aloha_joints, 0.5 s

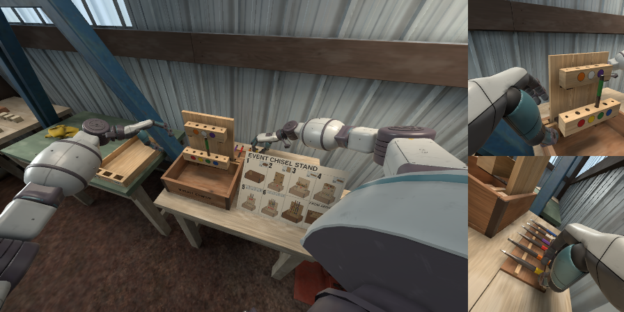R joints 53 71 -66 71 142 -36 -81, 674 -572 59, 21 16 -96, 75 61 26, 18, tips 21 39 153, 30 77 154, 6 77 154. L joints 73 19 -56 59 114 -60 -34, 810 -78 260, -30 -56 -77, -53 77 -36, 69, tips 21 -13 153, 30 -102 154, 6 -103 154. Torso joints 552. Base. Head -32 44. Camera 121 -44 735, 61 -38 -69, -53 -85 0
[1.266, 0.334, -0.978, 1.032, 1.994, -1.051, -0.598, 0.58, 0.021, -0.013, 0.153, 0.030, -0.102, 0.154, 0.006, -0.103, 0.154, 0.923, 1.232, -1.146, 1.244, 2.477, -0.627, -1.416, 0.15, 0.021, 0.039, 0.153, 0.030, 0.077, 0.154, 0.006, 0.077, 0.154, 0.552, 0.000, 0.000, 0.000, -0.560, 0.766]

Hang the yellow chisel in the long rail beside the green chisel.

[1.266, 0.334, -0.978, 1.031, 1.994, -1.051, -0.599, 0.58, 0.021, -0.013, 0.153, 0.030, -0.102, 0.154, 0.006, -0.103, 0.154, 0.916, 1.225, -1.147, 1.249, 2.472, -0.613, -1.414, 0.15, 0.022, 0.038, 0.153, 0.030, 0.077, 0.155, 0.006, 0.077, 0.154, 0.552, 0.000, 0.000, 0.000, -0.560, 0.766]
